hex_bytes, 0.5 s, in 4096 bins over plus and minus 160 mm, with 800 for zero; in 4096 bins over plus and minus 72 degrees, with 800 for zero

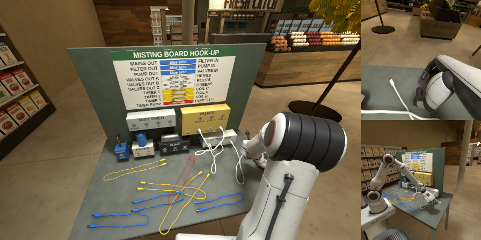R 484 726 547, 1 90 44, 99 6 -14, 16, tips 24 41 155, 25 93 157, 9 62 105, -14 57 94, -30 55 84. Base. Camera 1584, 0 59 81, 100 0 0

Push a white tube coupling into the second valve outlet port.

B2B6F9BBA79882E810E29800800800800800800800800800800800800800800800800800800
